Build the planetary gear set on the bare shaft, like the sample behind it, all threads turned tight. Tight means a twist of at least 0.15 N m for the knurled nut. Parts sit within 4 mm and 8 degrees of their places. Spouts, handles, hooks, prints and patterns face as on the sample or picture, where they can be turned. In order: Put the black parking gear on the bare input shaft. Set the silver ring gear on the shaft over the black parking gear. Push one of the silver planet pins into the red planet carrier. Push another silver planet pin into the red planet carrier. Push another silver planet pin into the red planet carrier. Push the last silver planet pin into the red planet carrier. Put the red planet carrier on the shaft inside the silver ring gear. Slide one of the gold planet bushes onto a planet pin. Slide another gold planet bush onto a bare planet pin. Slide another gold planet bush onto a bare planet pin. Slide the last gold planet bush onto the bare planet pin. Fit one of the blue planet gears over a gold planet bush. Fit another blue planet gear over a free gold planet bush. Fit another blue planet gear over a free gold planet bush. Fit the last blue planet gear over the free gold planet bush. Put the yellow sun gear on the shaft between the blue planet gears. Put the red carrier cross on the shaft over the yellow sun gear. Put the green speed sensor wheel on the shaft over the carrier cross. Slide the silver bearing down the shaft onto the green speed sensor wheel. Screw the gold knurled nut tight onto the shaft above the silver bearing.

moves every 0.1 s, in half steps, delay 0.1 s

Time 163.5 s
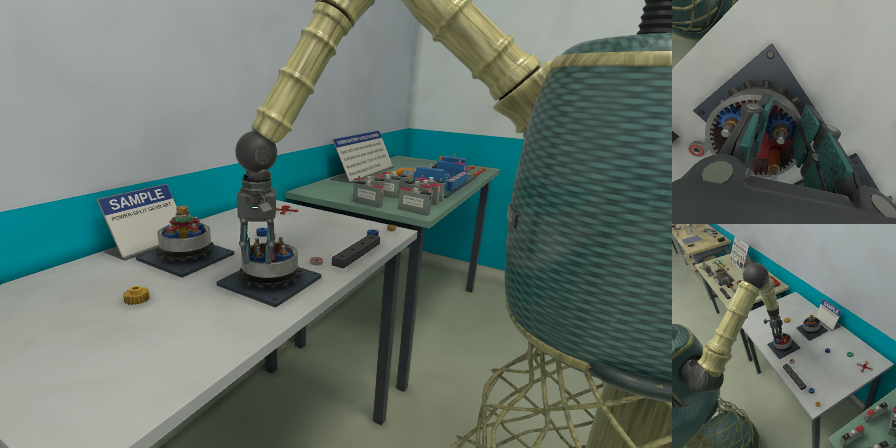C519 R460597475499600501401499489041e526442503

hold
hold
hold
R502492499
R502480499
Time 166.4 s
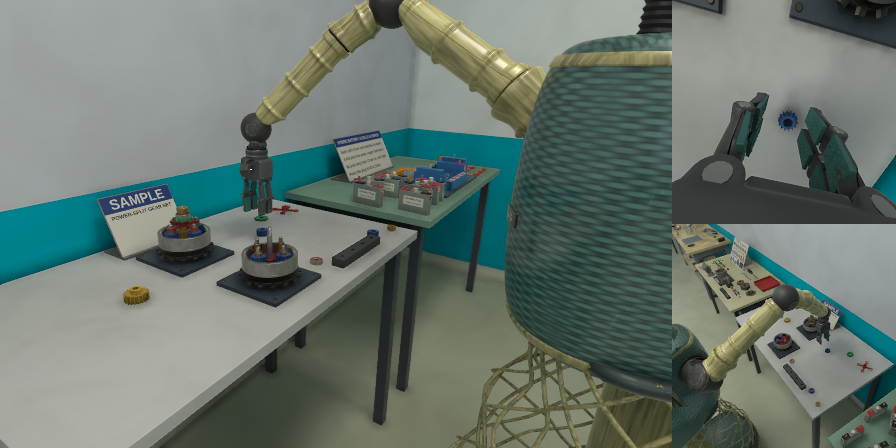C519 R445596558500600499418501558048e534456543

R497534525e487528510
R498522508503504501500e490516504
R498508501e496506500
R500502500e499500498
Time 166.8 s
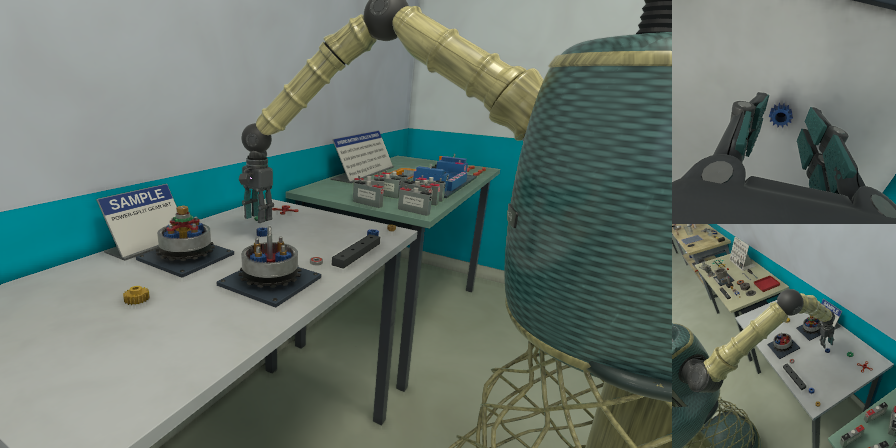C519 R445603564500600500421500562048e532463546

Re499500498
hold
R501500497
R501508497
R502518499500498500500
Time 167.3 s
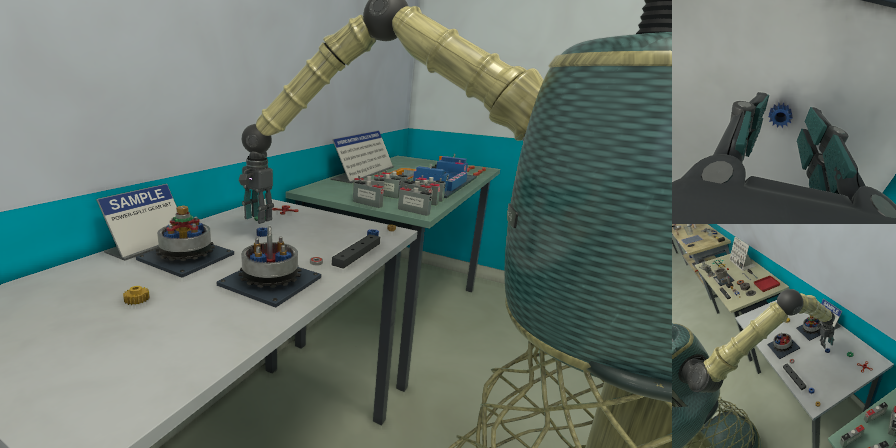C519 R445604564500600500421500562048e531463546

R502530499
R502538499
R499534498
R499524498
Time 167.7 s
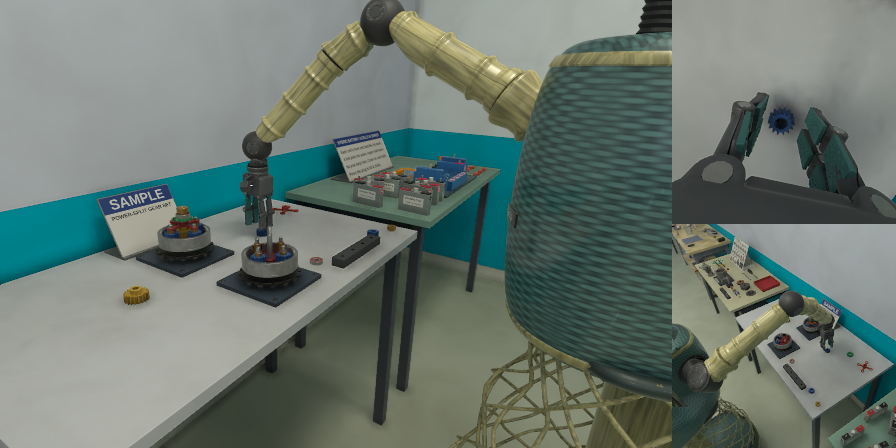C519 R445610564500600500421500561048e529467547

R501510497
hold
R502498499
R500498500500500500460
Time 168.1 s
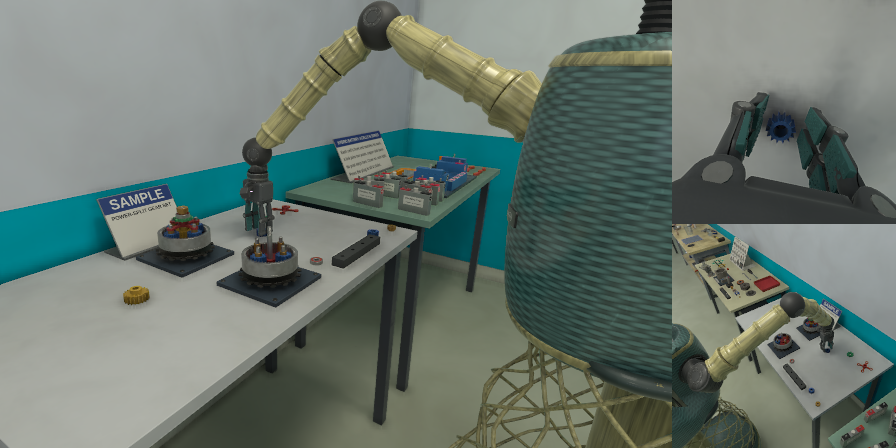C519 R445613563500600500421500561048e528469547

R500500500500500500460
R500500500500500500460
R501500497500500500490
R501500497500500500490
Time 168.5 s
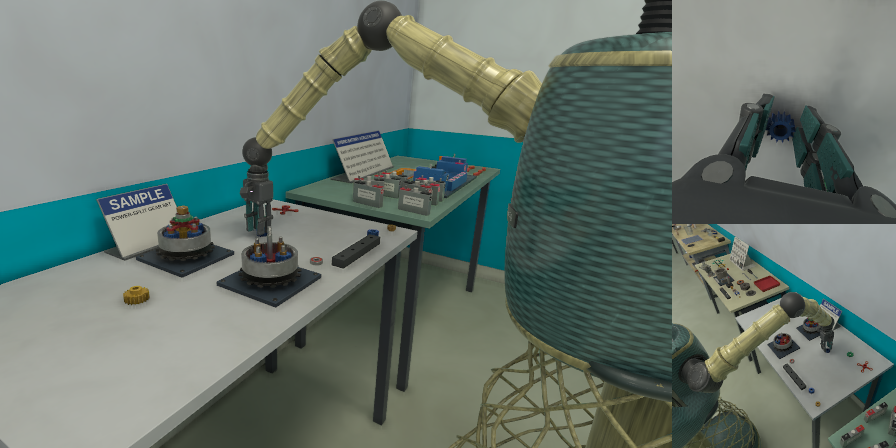C519 R445613564500600500421500561036e528469547

R500500500500500500490
R500500500
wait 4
R502490499
R501478497
R500458496
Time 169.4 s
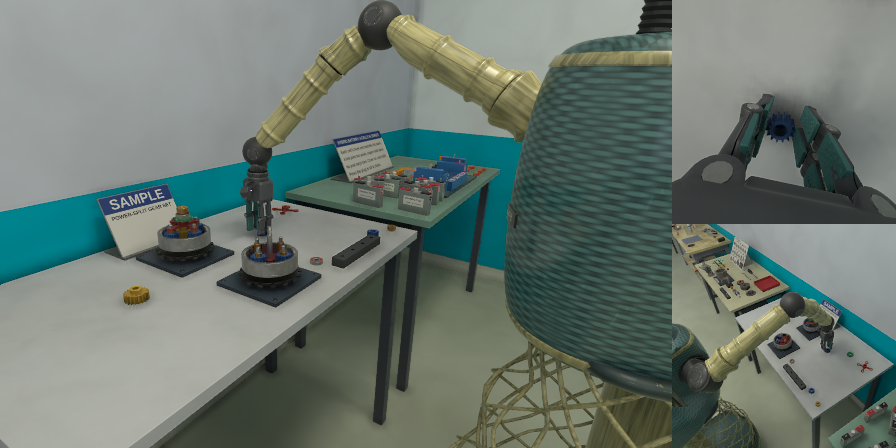C519 R445612564500600500421500561036e528469547

R499442491500502500500
R502436480500506500500
R502436468500510500500
R503440456500514500500
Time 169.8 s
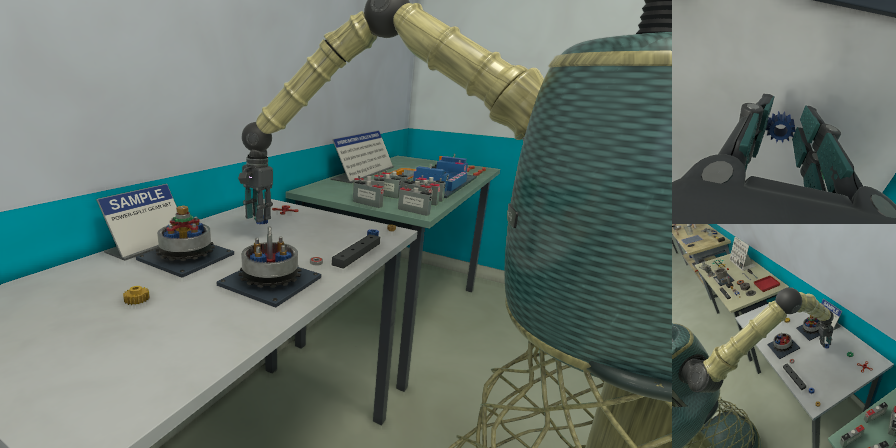C519 R445600560499600500423500564036e532462545

R501444445500518500500
R502448428500522500500
R503452414499526498500
R502460405499530498500
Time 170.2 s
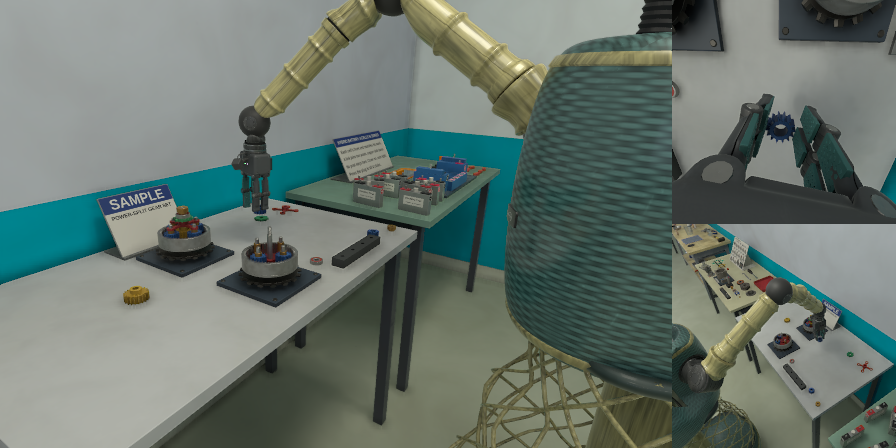C519 R446589547499600500433499575036e534450536

R503466399500532500500
R504472396500532500500
R503478395499532498500
R502486393499532498500
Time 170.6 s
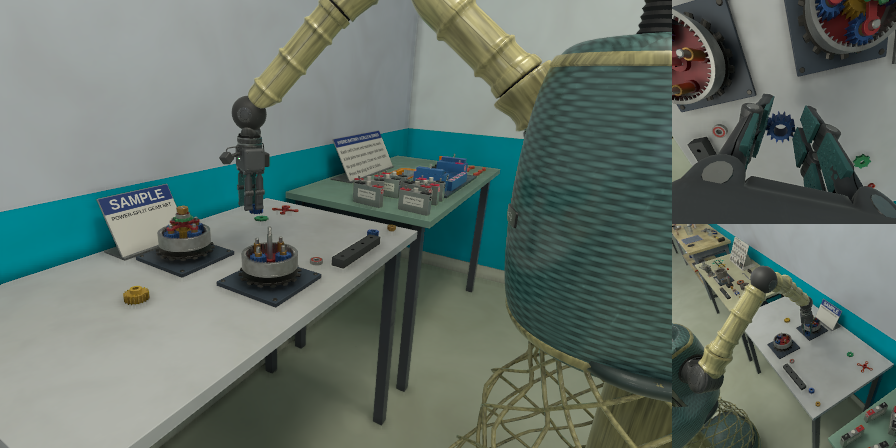C519 R447582525499600500453499588036e533440518

R503492395500534500500
R505498398500532500500
R505502405500528500500
R504508422497524499500
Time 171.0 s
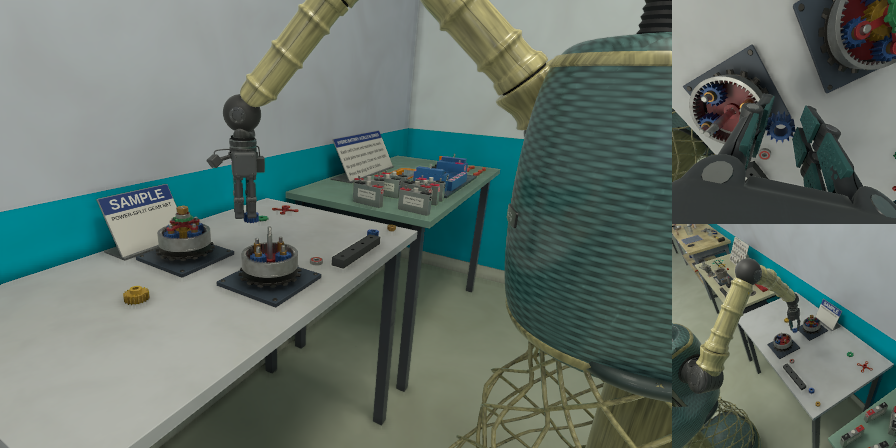C519 R448581502500600501476499597036e530435498

R501512445497518499500
R501514467498512501500
R501512483500506500500
R500506493
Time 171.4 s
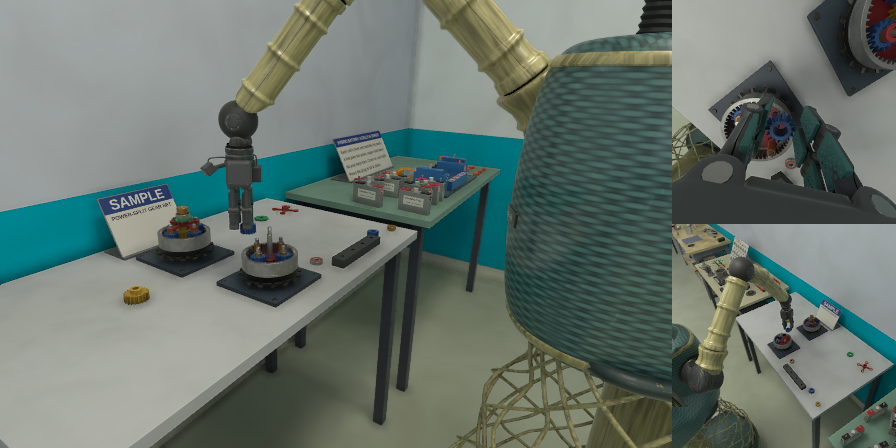C519 R448584492500600500489500599036e528435487

hold
hold
hold
R502498499
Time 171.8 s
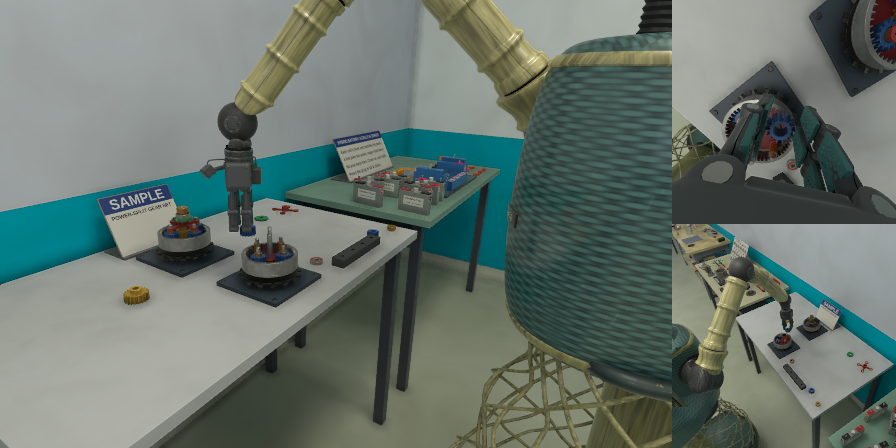C519 R448584491500600500489500599036e528436486

R504500500
R507502500
R509502499500498500500
R512502500
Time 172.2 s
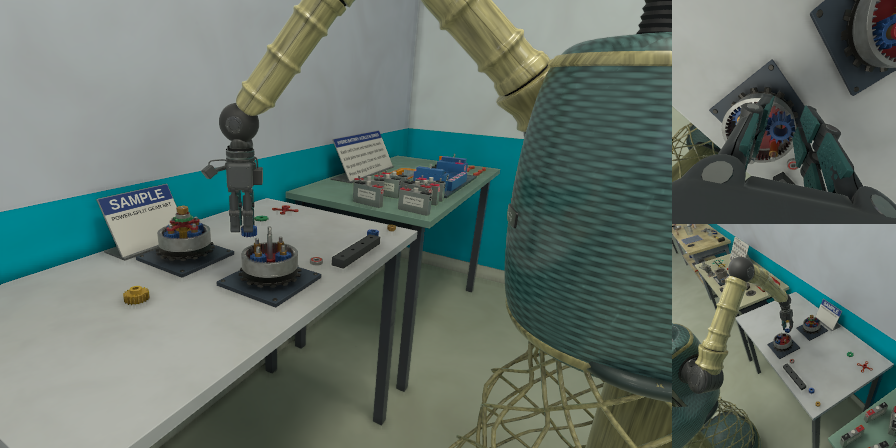C519 R449585491500600500488500599036e528436486

R512502500502498499500
R512502500
R511502498501498497500
R510502501
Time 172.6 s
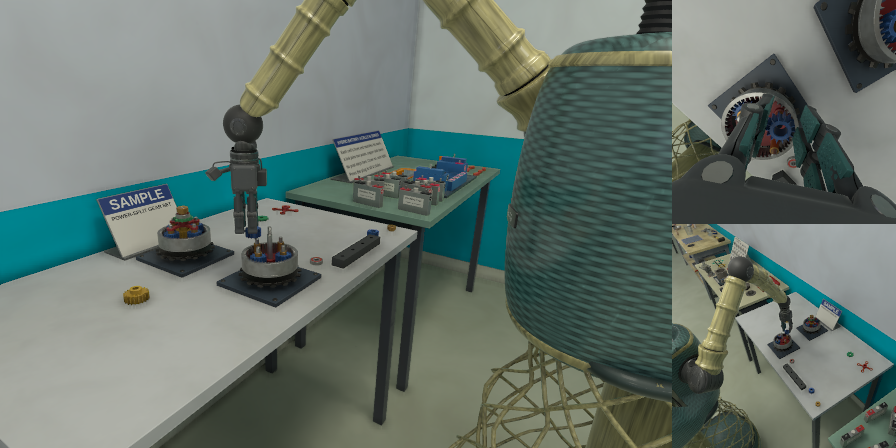C519 R451585491500600501487499599036e528435486

R510504501
R507508500500498500500
R503510498
R502510499
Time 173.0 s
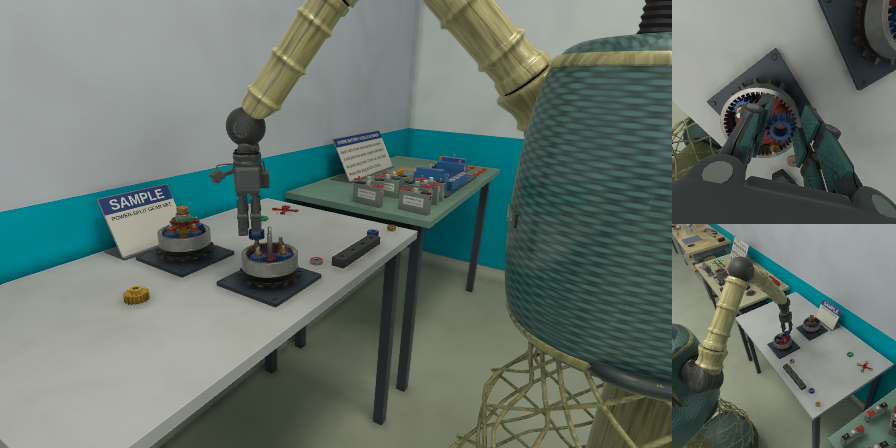C519 R453587492501600501486499599036e528435486

R500508500
R500508500
R500510500
R499510498
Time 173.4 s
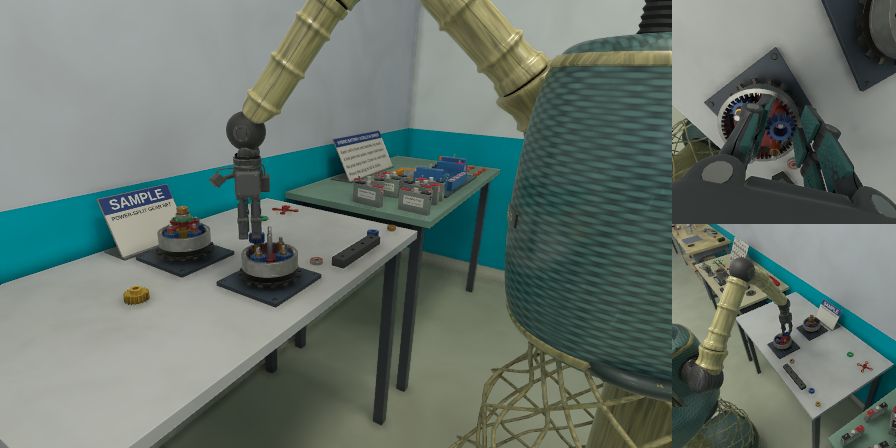C519 R453589492501600501486499599036e527436486

R499510498
R502510499
R503510501
R500510500499500503500
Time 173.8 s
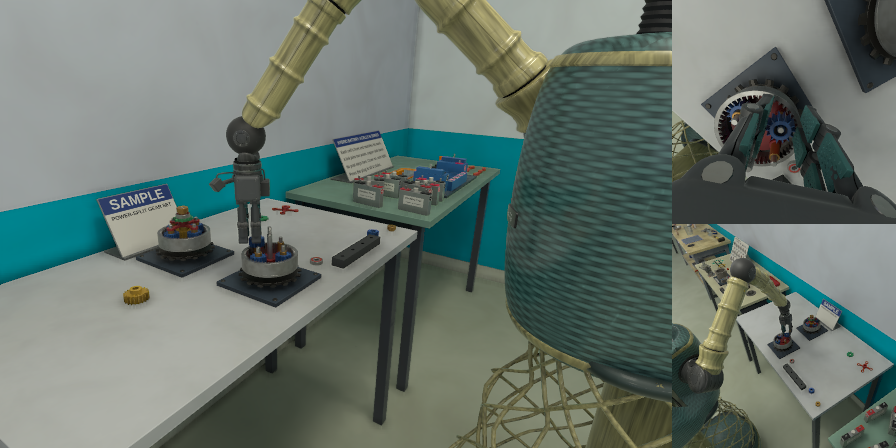C519 R453592492501600501486499599036e525438486

R500510500
R500510500
R500508500
R499508498
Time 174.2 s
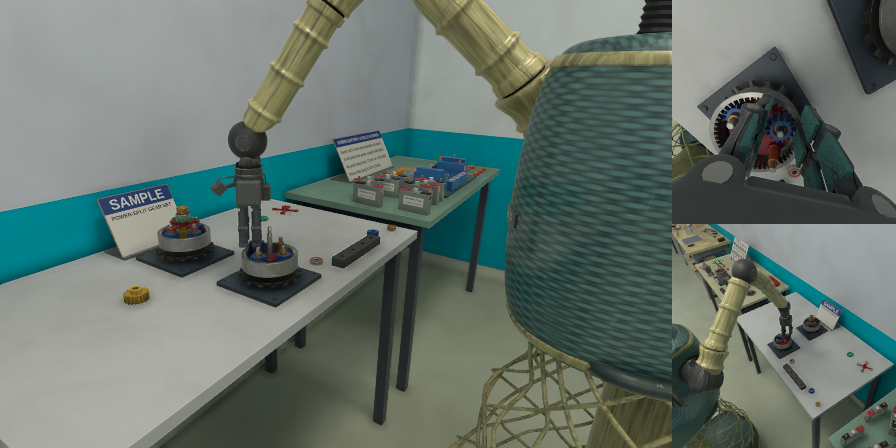C519 R453594492500600501486499599036e525439487

R502510499
R502510499
R500510500
R500508500
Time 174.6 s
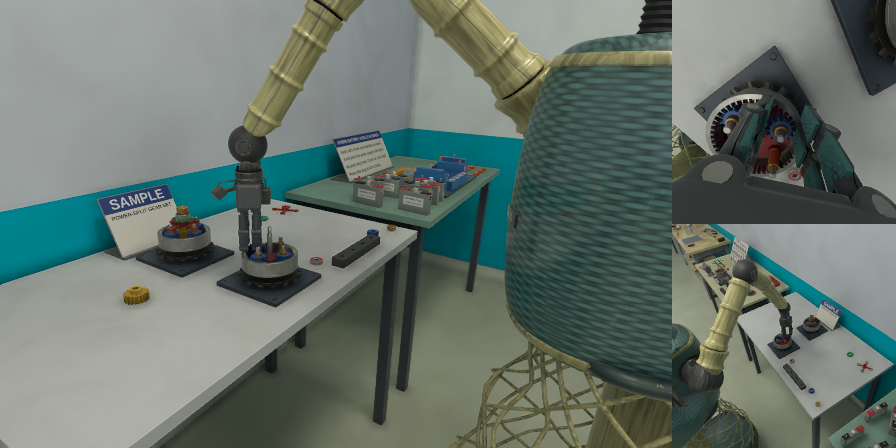C519 R453597492500600501486499599036e523441487

hold
hold
R500498500
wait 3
R500500500500500500510
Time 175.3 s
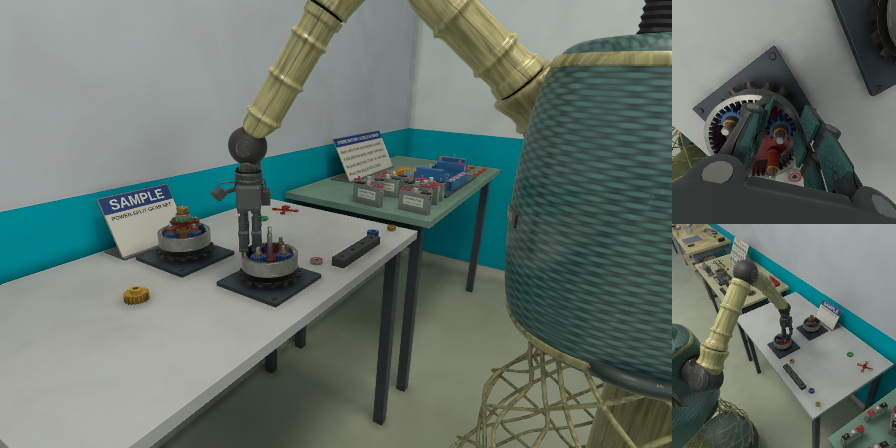C519 R453597492500600501486499599036e523441487

R500500500500500500507
hold
hold
hold
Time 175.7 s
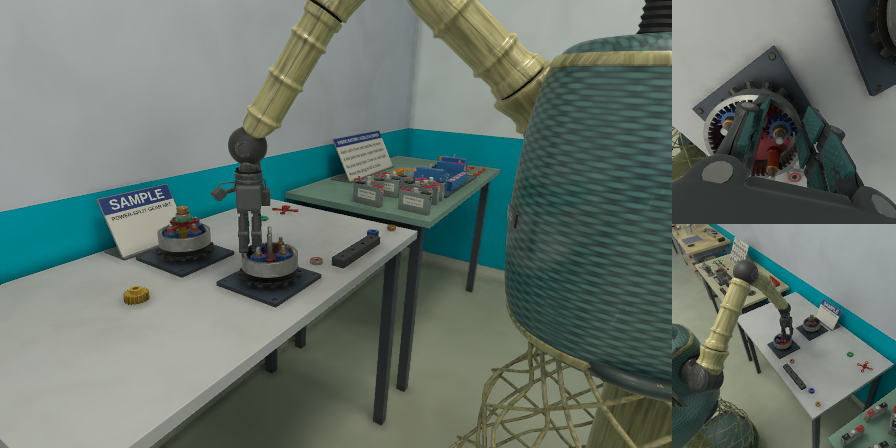C519 R453597492500600501486499599043e523441487

hold
R501490497
R501478497
R502460499
R503444501
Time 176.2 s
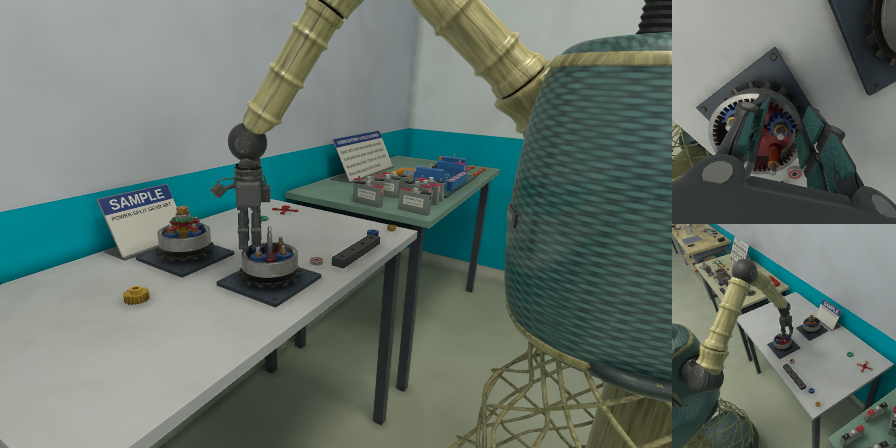C519 R453594491500600501486499599043e524440487

R506436506500504500500
R511442510500506500505
R518450517500510500500
R526456526500514500500
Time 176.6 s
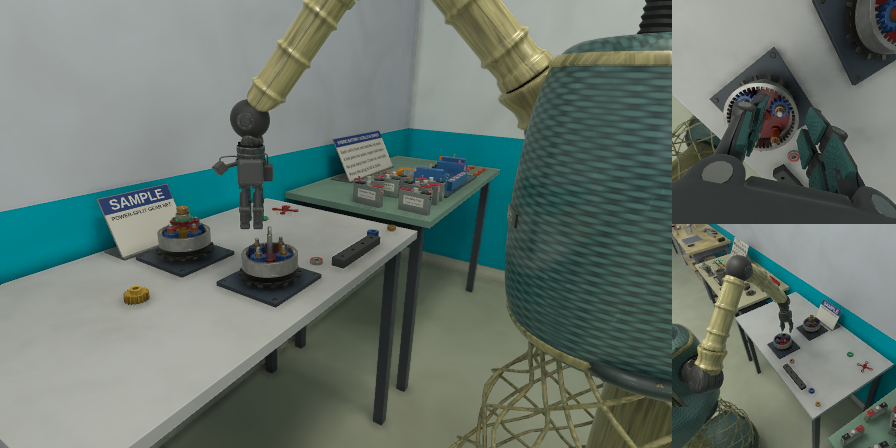C519 R455581493499600501489499599048e531432487

R536464536499518498500
R546470547499524498500
R555478555500530500500
R562486563502534499500
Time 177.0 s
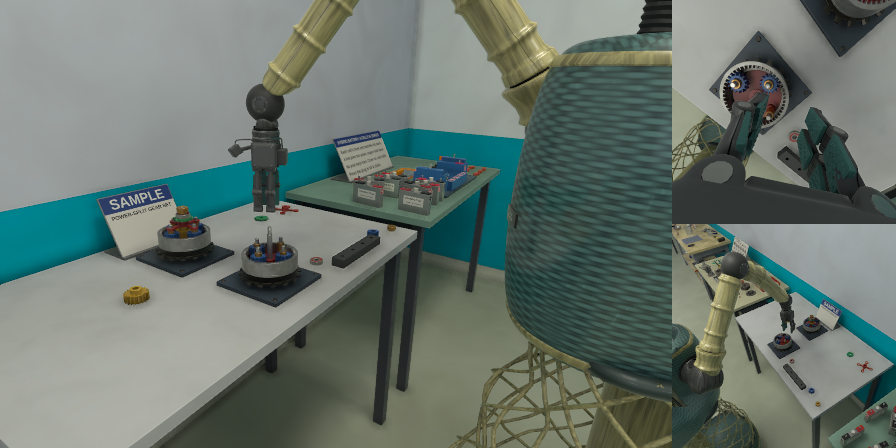C519 R463574502500600500505500600048e540425489

R567494567502536499500
R568500568500536500500
R569506570500536500500
R572512571500538500500
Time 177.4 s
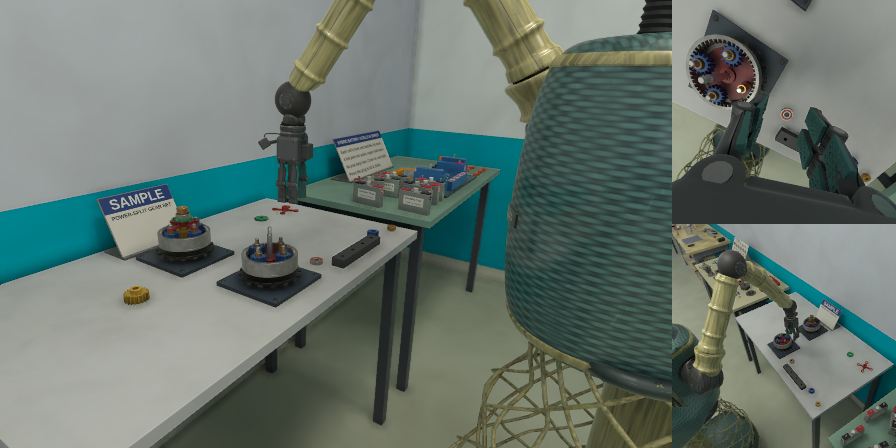C519 R478573517500600500532500595048e547420493

R571516569500538500500
R571520569501538497500
R569522570501538497500
R566524569502536499500
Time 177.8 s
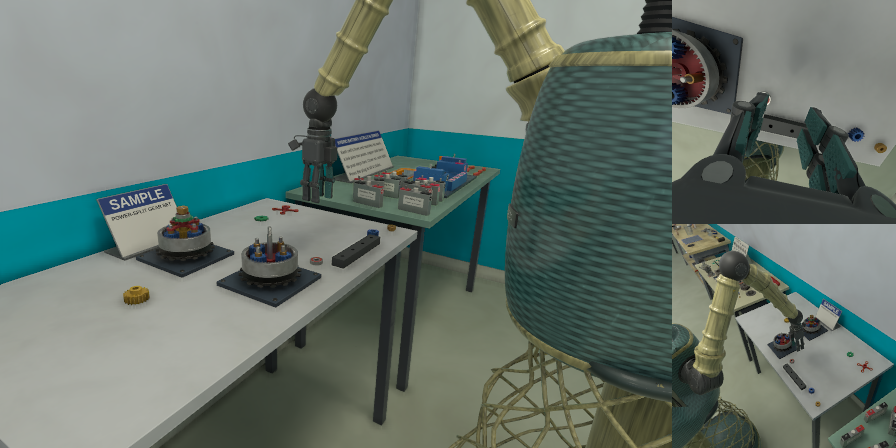C519 R493577533500600500558500582048e552418499

R569528570500536500500
R571530569500538500500
R571534569502538499500
R568536568502536499500
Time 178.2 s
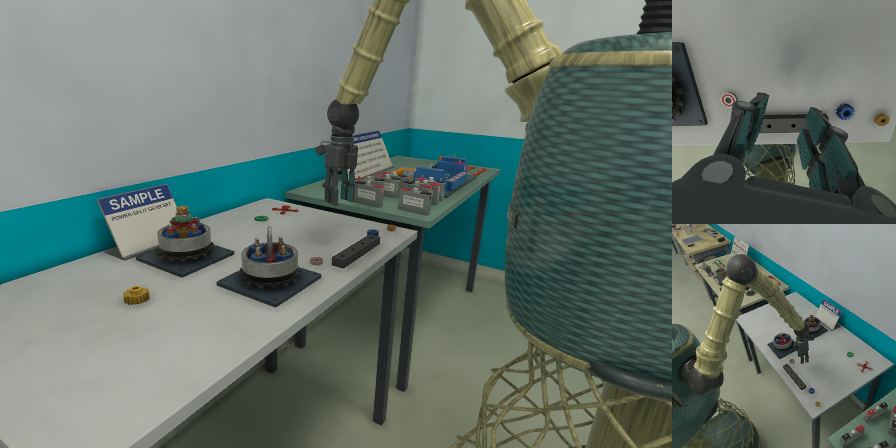C519 R509583548500600500579500562048e554420509

R567538567502536499500
R568542568500536500500
R567544567500536500500
R562546563502534499500
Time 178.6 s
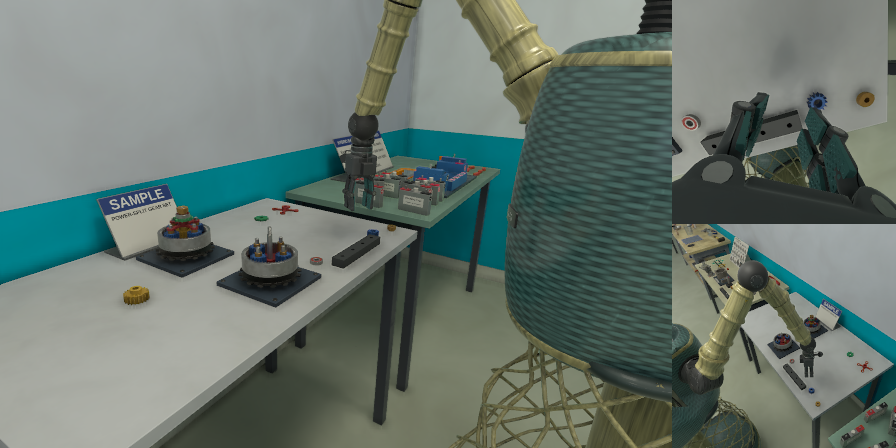C519 R523592563500600499592501538048e555424522

R550544551502526499500
R536540536502520499500
R523532521502512499500
R511522510
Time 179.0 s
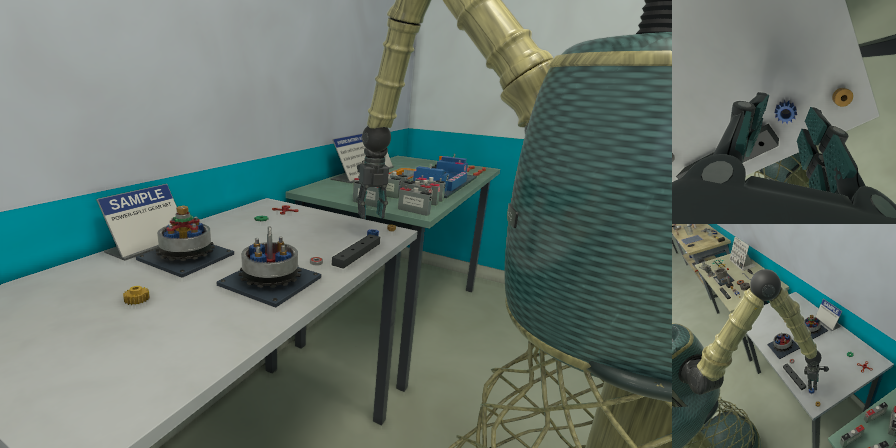C519 R533601574500600500598500520048e555430535

R503508501500502500500
R501500497
hold
R500500500
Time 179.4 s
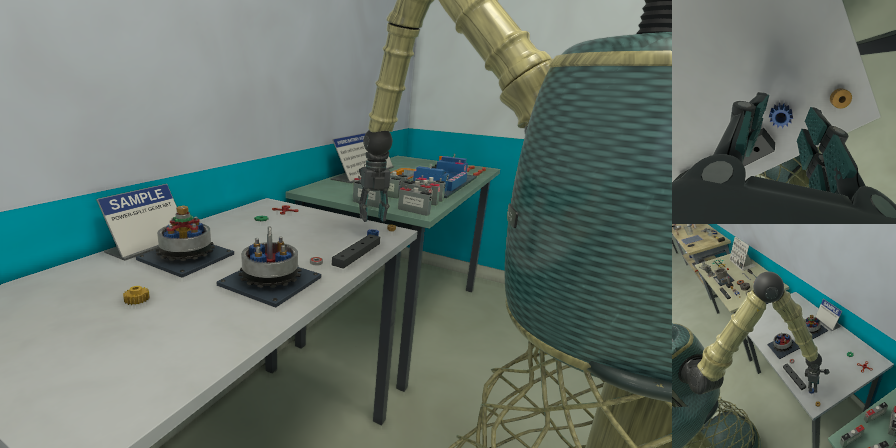C519 R534603574500600500598500519048e555433538

hold
hold
R499508498
R499520498
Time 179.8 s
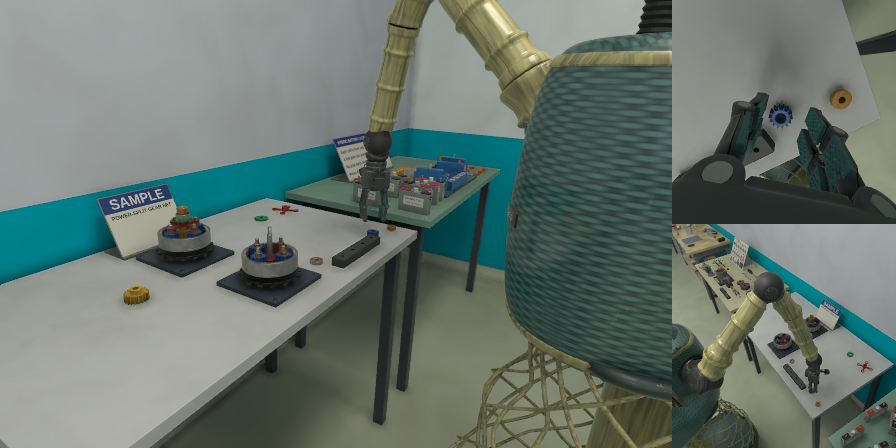C519 R534604575500600500598500519048e555433538

R499532498
R500538500501500502500
R500534500
R499524498
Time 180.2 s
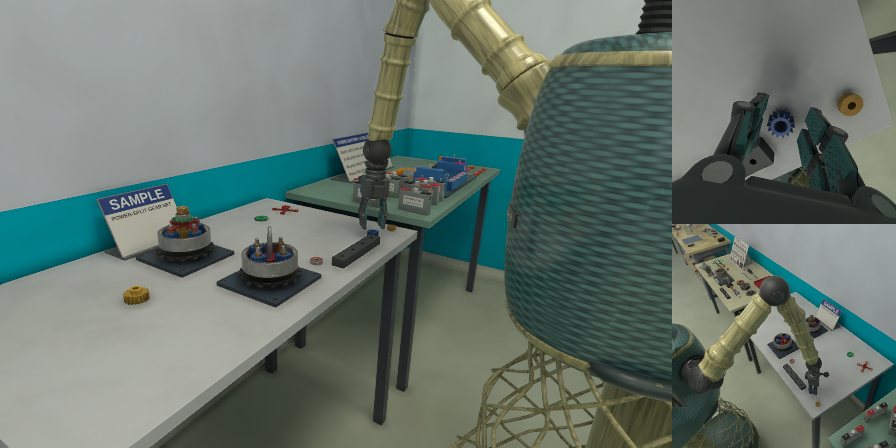C519 R534611575500600500598500519048e553437542

R499510498
hold
hold
R502498499500500500460
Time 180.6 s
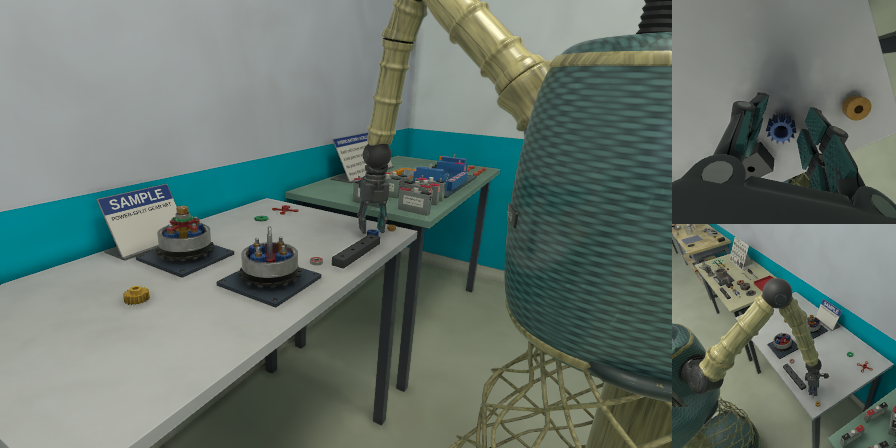C519 R534613574500600500598500519048e552440545

R500498500500500500460
R500500500500500500460
R499500498500500500463
hold
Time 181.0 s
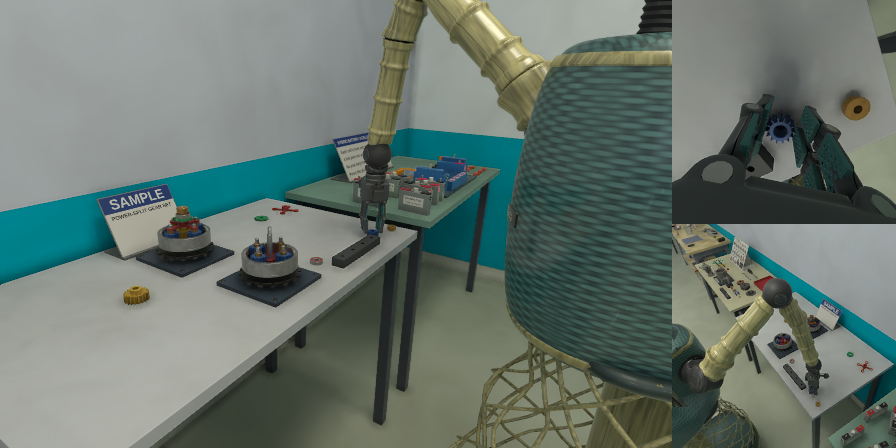C519 R534613574500600500598500519036e552440545

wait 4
R500490500
R500478500
R498462497
R495448491
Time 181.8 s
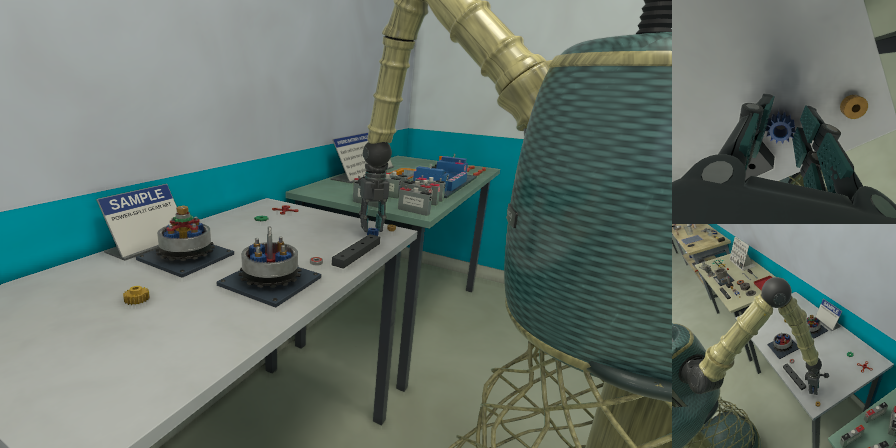C519 R534611575500600500598500519036e553438543

R488444484
R481444477
R470448467
R459450457
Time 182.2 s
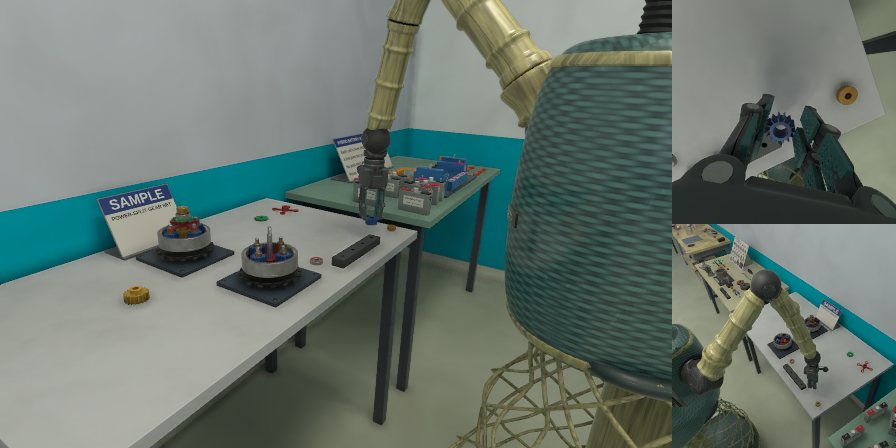C519 R531600572500600500598500519036e555430533

R449452444
R441454435500502500500
R436460431
R434466428500502500500
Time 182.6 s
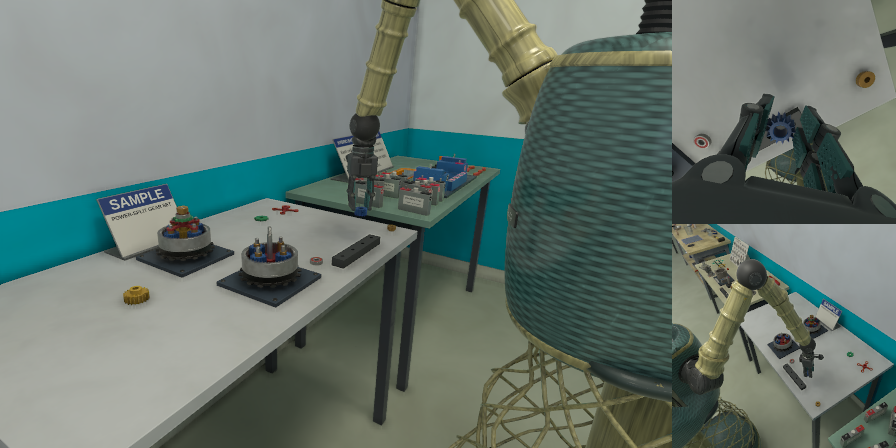C519 R521590560500600501598500518036e551424516

R431472427
R429478424498502501500
R429482424
R430484425498502501500
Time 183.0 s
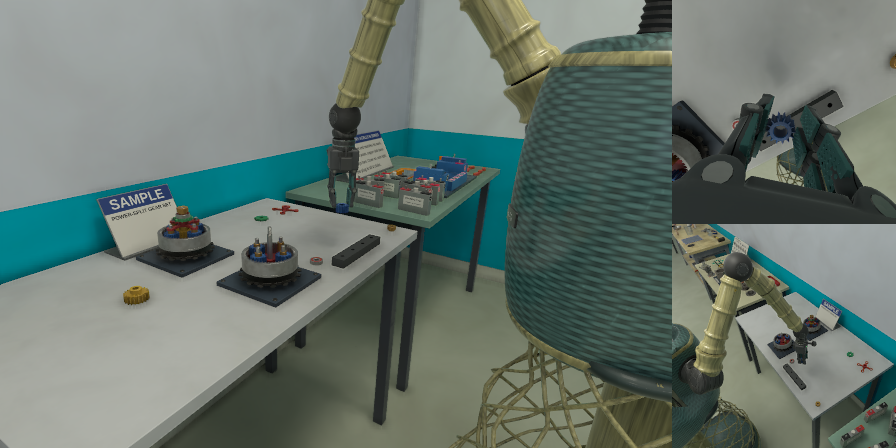C519 R506583544500600501599500517036e546422497

R429488424
R428492422500502500500
R429496424500502500500
R432498424498502501500
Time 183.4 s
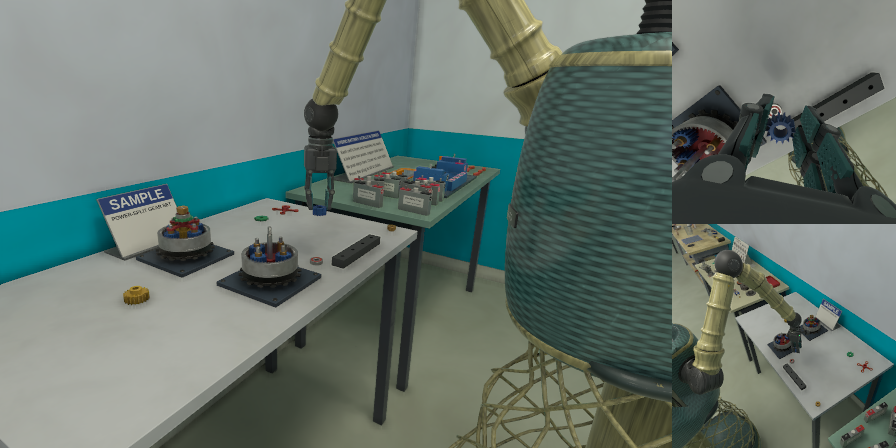C519 R490581527500600501599500516036e540424480

R431502427498502501500
R436506431498502501500
R445510442
R459512457
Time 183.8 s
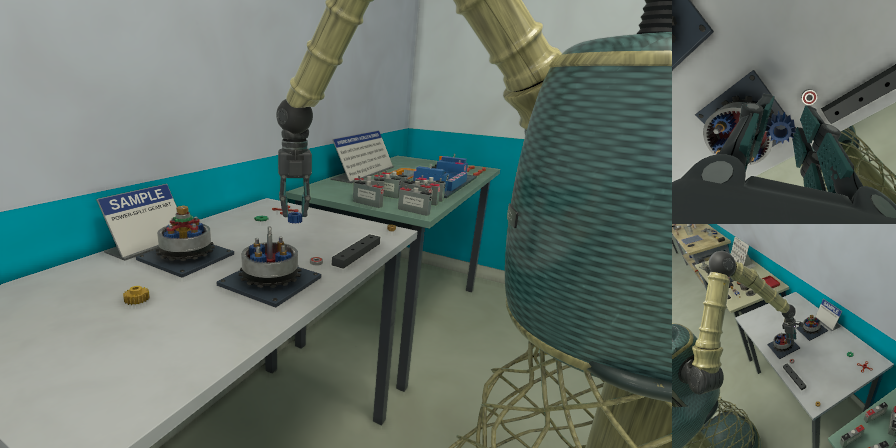C519 R476582511501600500599499514036e535429466

R475512475
R488512488e492508503
R495506496e498500508
Re501498506
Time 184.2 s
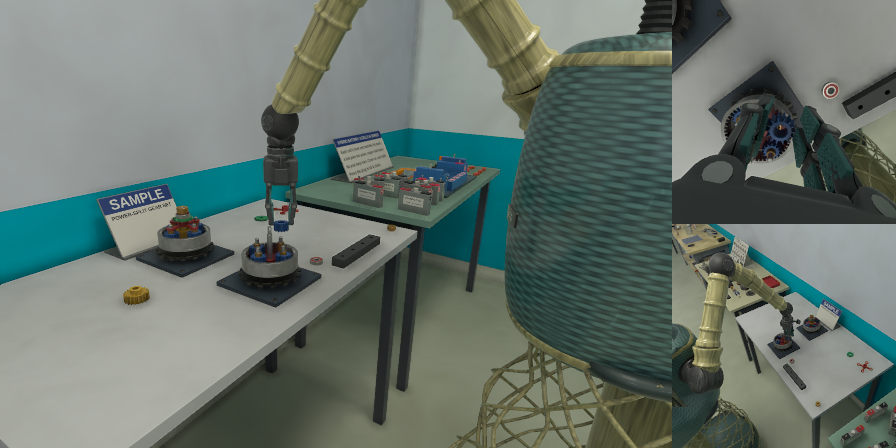C519 R470585504500600500599500514036e532432463

R500498500500502500500
hold
R500498500
R502498499
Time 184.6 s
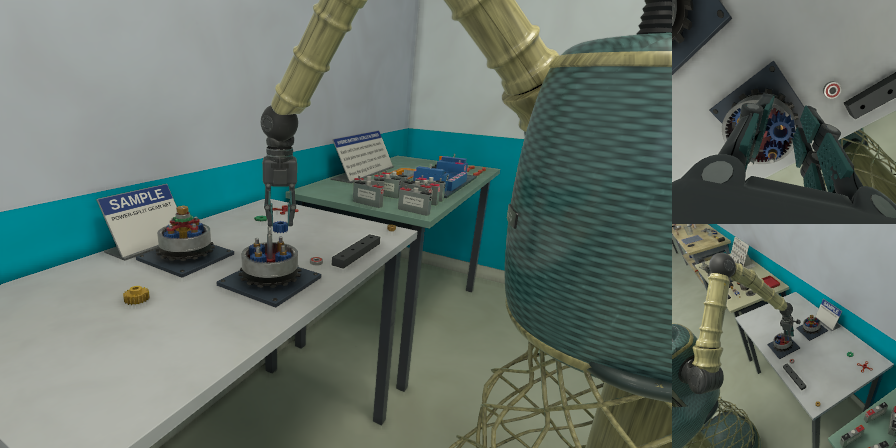C519 R469585504500600500599500513036e532432463

R502498496
R500500493
R501502490
R501502490
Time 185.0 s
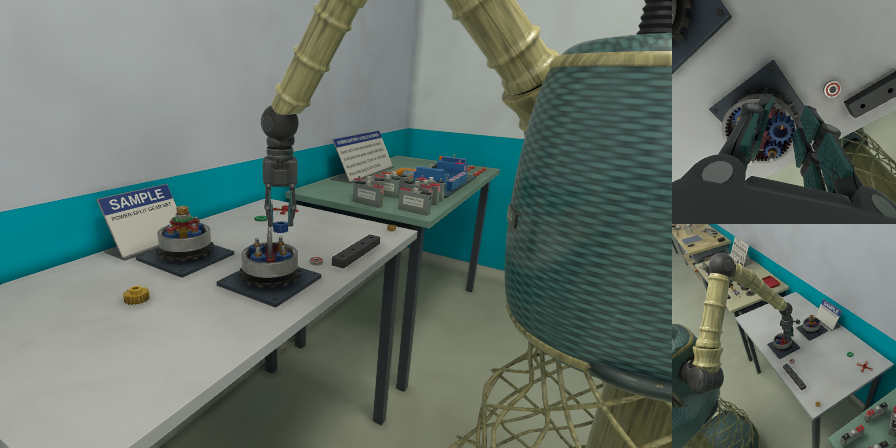C519 R470585503500600500599500513036e532432463

R503502489
R503502489498500501500
R502502487
R501502490
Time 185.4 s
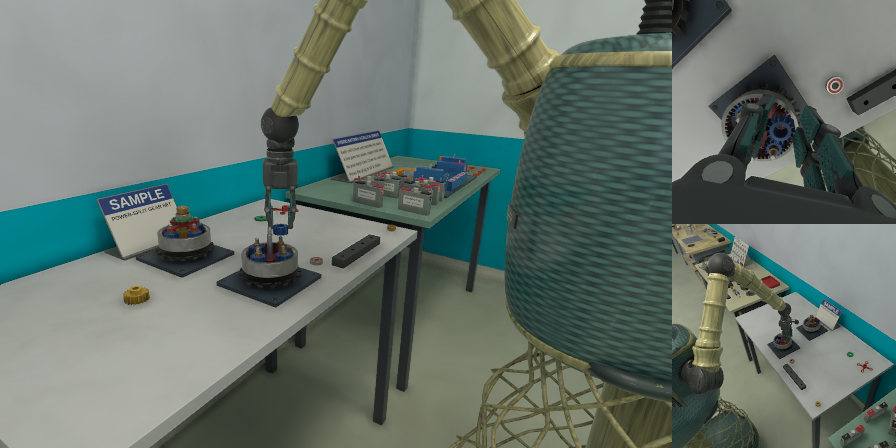C519 R470586501500600500599500513036e532432462

R500504493499500498500
R501508494
R501510497
R500510500
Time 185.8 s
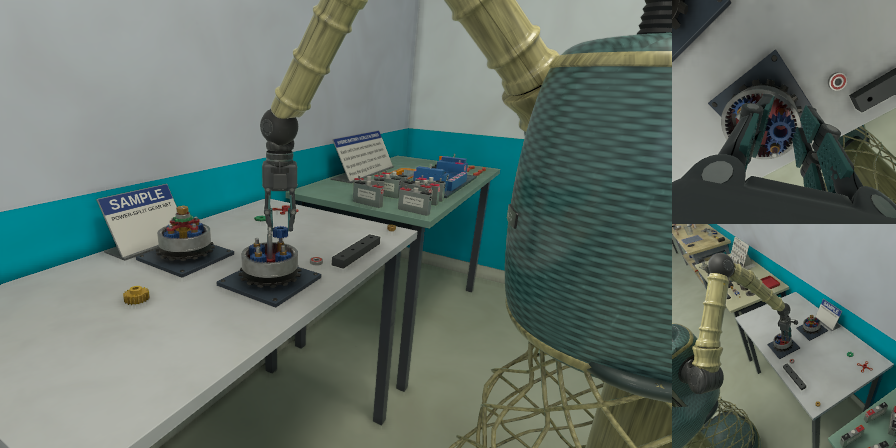C519 R470587499501600499599500513036e531433461

R500508500
R500510500
R500510500
R500510500
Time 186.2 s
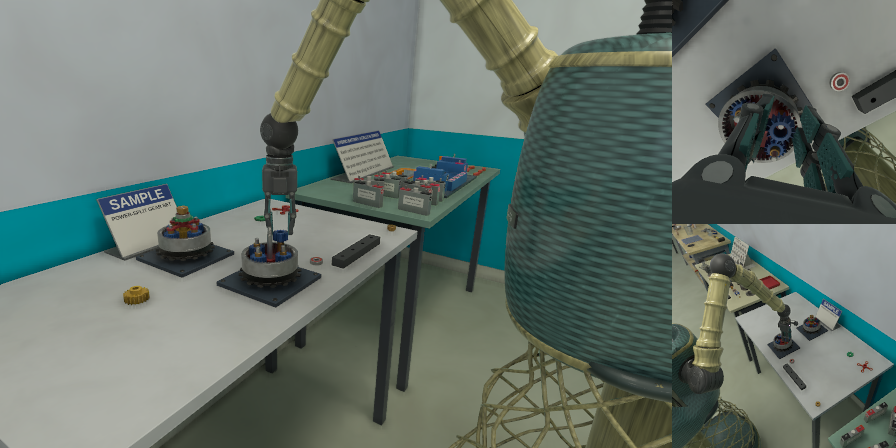C519 R470589499501600499599500513036e530434462

R502510499
R502510499
R499508498501500502500
R499508498
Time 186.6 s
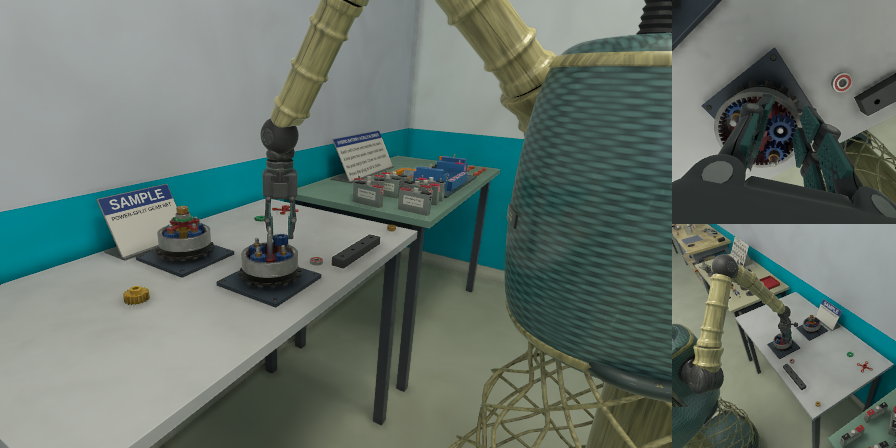C519 R470592499501600499599500513036e529435463

R502510499
R502510499
R500510500
R499510498
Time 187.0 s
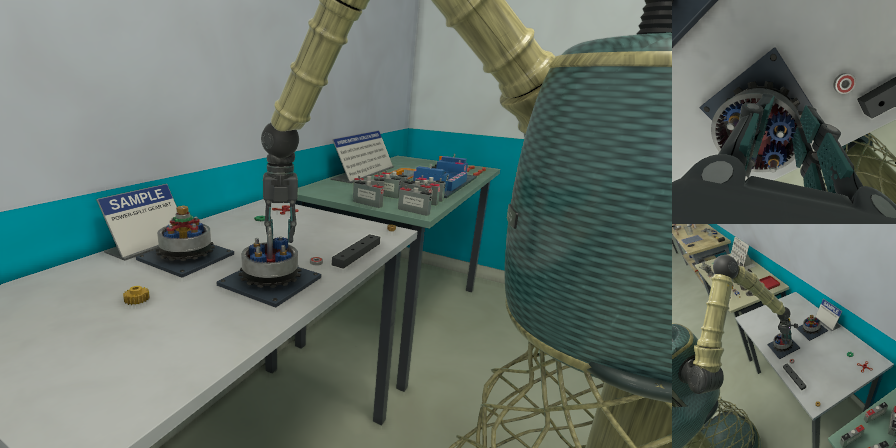C519 R470594499500600500599500513036e527436464

R499510498
R500510500
R500508500
R500506500
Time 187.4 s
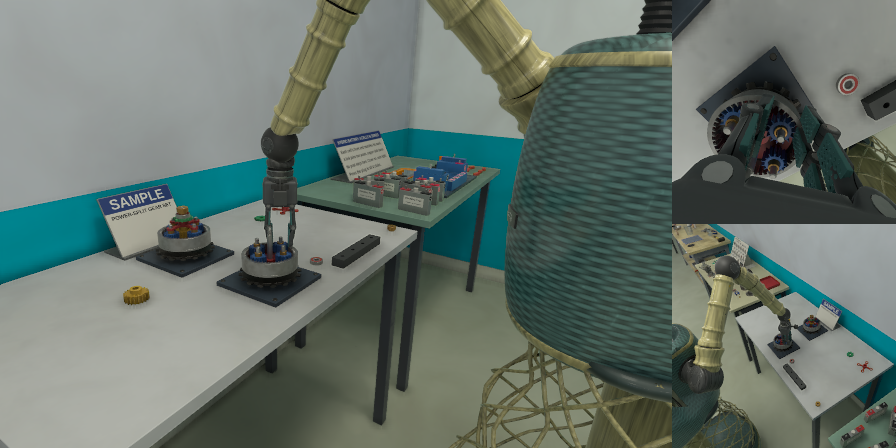C519 R470597499500600500599500513036e526438464

hold
hold
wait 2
R500502500501500502510
R500502500501500502507
